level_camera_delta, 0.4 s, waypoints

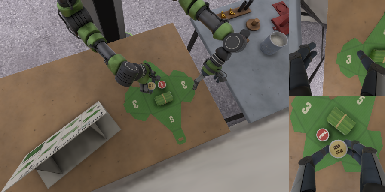R 50 819 305, 34 93 -15, -40 0 -91, 31, tips 0 -23 145, 12 25 147, -12 27 146. L 316 792 311, 10 96 -24, -92 0 -38, 104, tips 0 61 145, 12 -60 146, -12 -60 147. Base. Camera 1655, 2 96 29, 100 -2 0

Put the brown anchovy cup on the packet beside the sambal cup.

R499509508500497500485t500506499i500492498m500498500 L500500500500500500501t500501500i500500500m500500500 B500500500
